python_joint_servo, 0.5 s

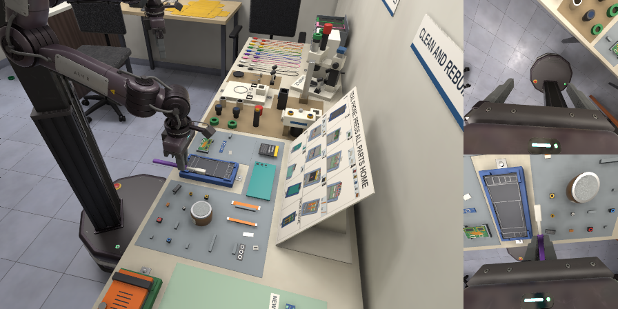R joints -25 -9 33 102 -26 -76 24, 248 -354 92, -2 1 -100, -53 -85 0, 12. L joints -32 12 -18 130 1 -97 20, 268 149 236, 0 0 -100, 0 -100 0, 110. Torso joints 945. Base. Camera 200 -932 652, 24 70 -68, 95 -31 2
right.servo_j([-0.445, -0.158, 0.568, 1.788, -0.452, -1.323, 0.418])
right.gripper.move(0.012)
left.servo_j([-0.550, 0.202, -0.314, 2.271, 0.015, -1.690, 0.357])
left.gripper.move(0.110)
torso.move(0.945)
base.move(0.000, 0.000, 0.000)

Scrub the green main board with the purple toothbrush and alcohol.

right.servo_j([-0.420, -0.112, 0.190, 1.741, -0.260, -1.453, 0.596])
right.gripper.move(0.000)
left.servo_j([-0.549, 0.201, -0.314, 2.272, 0.015, -1.691, 0.357])
